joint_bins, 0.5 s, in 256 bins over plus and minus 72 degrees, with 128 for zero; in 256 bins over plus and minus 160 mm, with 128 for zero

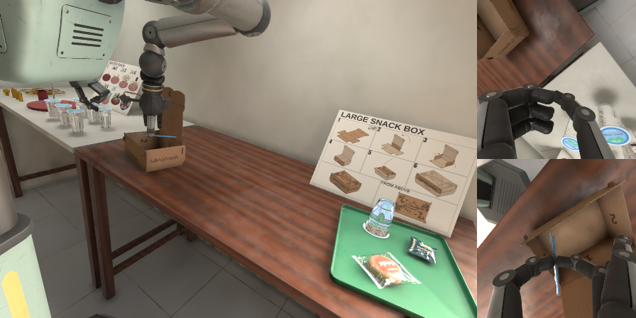R joints 89 18 -106 112 -71 -12 157, 429 -19 115, 8 7 -99, 90 43 10, 0, tips 0 -11 128, 23 92 138, 0 6 130, -23 88 141. L joints 100 60 -117 105 -53 5 63, 540 285 144, 16 -27 -95, -28 91 -30, 0, tips 0 0 145, 23 -11 108, 0 -11 108, -23 -11 108. Torso joints 799. Base. Camera -305 -440 400, 91 14 -38, 20 -97 13

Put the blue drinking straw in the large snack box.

127 121 127 117 128 128 129 0 128 128 128 128 128 128 128 128 128 128 128 128 128 128 128 128 128 128 128 0 128 128 128 128 128 128 128 128 128 128 128 128 128 128 128 128
